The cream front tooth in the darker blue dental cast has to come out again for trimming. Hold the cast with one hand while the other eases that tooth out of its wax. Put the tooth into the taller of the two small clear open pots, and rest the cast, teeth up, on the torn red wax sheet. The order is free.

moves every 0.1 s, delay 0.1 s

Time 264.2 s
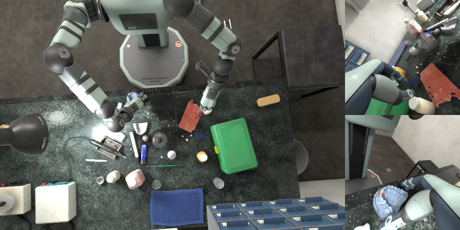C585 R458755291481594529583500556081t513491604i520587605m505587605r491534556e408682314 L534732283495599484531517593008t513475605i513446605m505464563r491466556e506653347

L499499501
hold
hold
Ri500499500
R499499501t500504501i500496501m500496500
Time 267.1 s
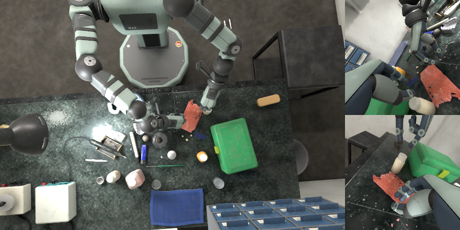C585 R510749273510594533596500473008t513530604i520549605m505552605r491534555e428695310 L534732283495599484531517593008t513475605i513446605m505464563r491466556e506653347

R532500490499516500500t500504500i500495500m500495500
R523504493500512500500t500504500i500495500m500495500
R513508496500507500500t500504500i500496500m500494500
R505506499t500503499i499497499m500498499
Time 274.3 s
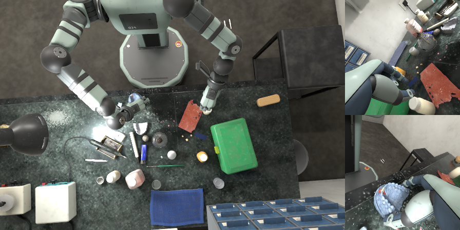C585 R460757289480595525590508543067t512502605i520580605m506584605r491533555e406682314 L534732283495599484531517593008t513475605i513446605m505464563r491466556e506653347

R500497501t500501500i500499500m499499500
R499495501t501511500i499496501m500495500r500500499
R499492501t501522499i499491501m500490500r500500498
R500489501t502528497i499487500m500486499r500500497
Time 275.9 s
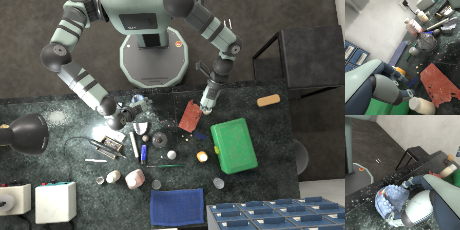C585 R465751287483595527593507535056t512507604i520574605m505579605r491535548e407681315 L534732283495599484531517593008t513475605i513446605m505464563r491466556e506653347

R529500491501514499500
R531500490500515499500
R531500490500515499500e513516493
R531500491501515498500
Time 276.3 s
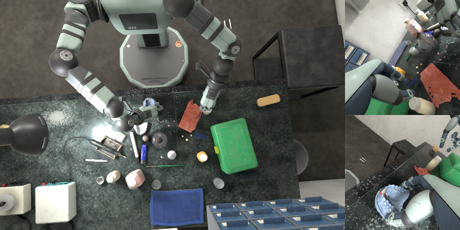C585 R478751283489595531599506515056t512507604i520574605m505579605r491535547e411685312 L534732283495599484531517593008t513475605i513446605m505464563r491466556e506653347

R532500491501515498500
R531500490501515499500
R532500490501515499500
R532500491500515498500
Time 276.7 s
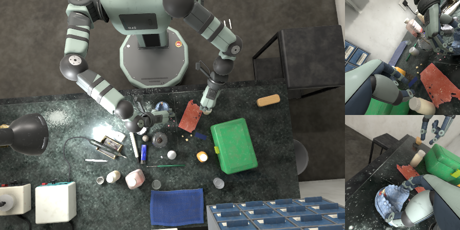C585 R492752278498594534600504493056t512507604i520574605m505579605r491535547e417691310 L534732283495599484531517593008t513475605i513446605m505464563r491466556e506653347

R531500491500515498500
R531500491501515499500
R531500490501515499500
R530500491500515499500
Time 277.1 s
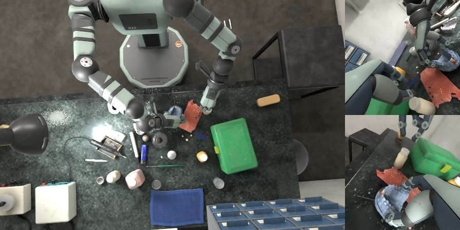C585 R506752274507593535596503471056t512507604i520574605m505579605r491535547e425695310 L534732283495599484531517593008t513475605i513446605m505464563r491466556e506653347

R528500491500514498500
R525500493500513498500
R521500494500511499500
R516499496500508499500
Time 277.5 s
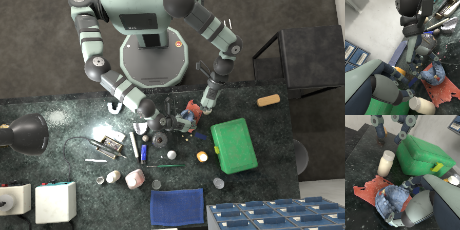C585 R518753270516593533588502453056t512507604i520574605m505579605r491535547e435698311 L534732283495599484531517593008t513475605i513446605m505464563r491466556e506653347

R511499497500505499500
R505499499500503500500
hold
hold
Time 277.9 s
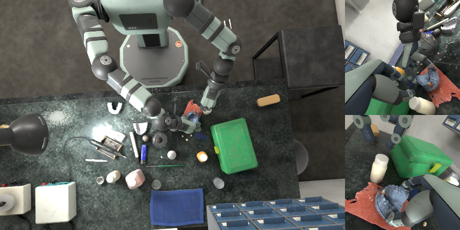C585 R523753268518593532585502447056t512507604i520574605m505579605r491535547e440700313 L534732283495599484531517593008t513475605i513446605m505464563r491466556e506653347

hold
hold
hold
R498498501
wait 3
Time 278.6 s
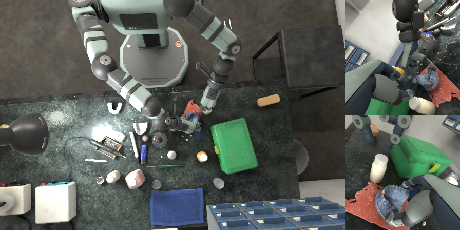C585 R523752268518593532585502447056t512507604i520574605m505579605r491535547e440699313 L534732283495599484531517593008t513475605i513446605m505464563r491466556e506653347

R498502502 L496507499498501501500
R498504502 L494516496497502501500
R498505501 L491524494496502501500
R498505501 L490528492496503502500e514510482
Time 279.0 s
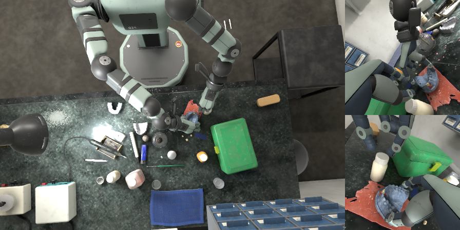C585 R522754268518593532585502447056t512507604i520574605m505579605r491535547e440700312 L532736282493598481533520592008t513475605i513446605m505464563r491466556e508654345

R498504502 L490528492496503502500e519509484
R499503502t501526496i498488500m501485499r500501499 L491525492496502501500e516510484
L492520493
L494515493
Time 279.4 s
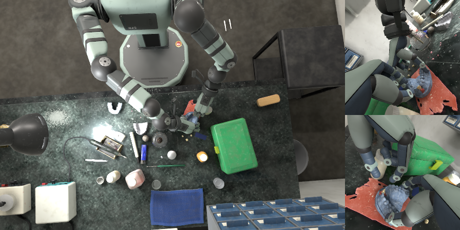C585 R522755268518593532585502447056t512507604i520574605m505579605r491536547e439701312 L528748278491597476535526590008t513475605i513446605m505464563r491466556e514658338

L497508496
hold
hold
hold
hold
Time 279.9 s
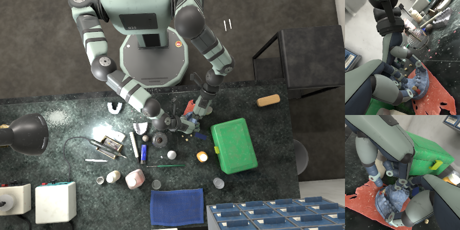C585 R522755268518593532585502447056t512507604i520574606m506579605r491536546e440701312 L528751276491597476535526590008t513475605i513446605m505464563r491466556e515661335

L498505501
L496510501
L497511501
L498508501
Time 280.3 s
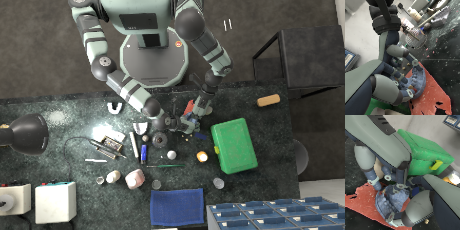C585 R522755268518593532585502447056t512507604i520574606m506579605r491536546e440701312 L527754276491597476535526590008t513475605i513446605m505464563r491466556e515662333

L499505501
hold
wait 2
Lt500496500i500503500
Lt500494500i500504500
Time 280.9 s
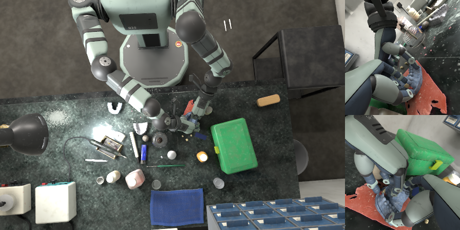C585 R522755268518593532585502447056t512507604i520574606m506579605r491536546e440701312 L527756276491597476535526590008t513475605i513446605m505464563r491466556e515663332

Li500504500
Li500505500
Lt500499499i501505500
Li501505500
